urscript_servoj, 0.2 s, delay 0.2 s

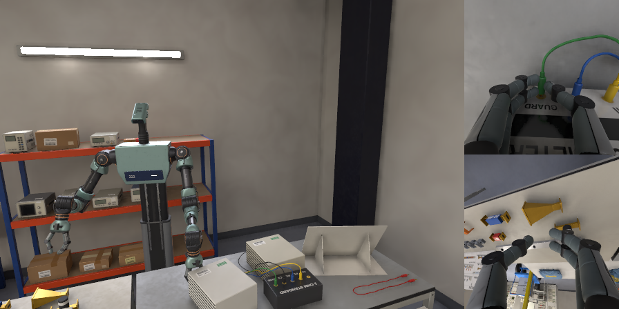R joints 2 32 118 23 -95 -78, 491 -372 231, 38 -12 -92, 2 99 -12, 25, tips 0 -22 146, 12 20 147, -12 20 147. L joints 29 7 56 6 -84 -65, 566 305 50, 1 1 -100, -49 87 0, 6, tips 0 12 145, 12 -11 146, -12 -11 146. Torso joints 916. Base. Camera 1817 392 939, -98 9 -19, 10 100 -2
servoj([0.0360, 0.5528, 2.0549, 0.3955, -1.6562, -1.3578]) # right
rq_move(205) # right
set_thumb([0.000, -0.022, 0.146]) # right
set_index([0.012, 0.020, 0.147]) # right
set_middle([-0.012, 0.020, 0.147]) # right
servoj([0.5060, 0.1283, 0.9749, 0.1087, -1.4684, -1.1316]) # left
rq_move(242) # left
set_thumb([0.000, 0.012, 0.145]) # left
set_index([0.012, -0.011, 0.146]) # left
set_middle([-0.012, -0.011, 0.146]) # left
set_torso([0.916])
set_base([0.000, 0.000, 0.0000])

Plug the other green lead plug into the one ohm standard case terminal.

servoj([0.0350, 0.5541, 2.0558, 0.3963, -1.6559, -1.3569]) # right
rq_move(204) # right
servoj([0.4978, 0.1274, 0.9903, 0.1076, -1.4733, -1.1291]) # left
rq_move(224) # left
set_thumb([0.000, 0.016, 0.145]) # left
set_index([0.012, -0.017, 0.146]) # left
set_middle([-0.012, -0.017, 0.146]) # left
set_base([0.000, 0.000, -0.0002])
